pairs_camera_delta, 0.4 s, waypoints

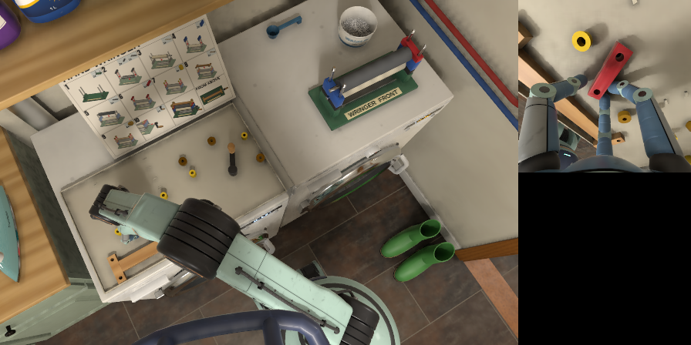R -327 145 1107, 0 29 96, 52 -82 25, 27, tips 0 -37 147, 12 7 147, -12 7 147. Base. Camera 1125, 0 -29 -96

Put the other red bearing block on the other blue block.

position x=+0 y=+0 z=+0 rotation rx=+0.1 ry=+0.0 rz=+0.5 grip=-12 thumb thumb_x=+0 thumb_y=+17 thumb_z=+0 index index_x=-1 index_y=-1 index_z=+0 middle middle_x=+1 middle_y=-1 middle_z=+0 | base forward=+0 left=+0 turn_left=+0.0
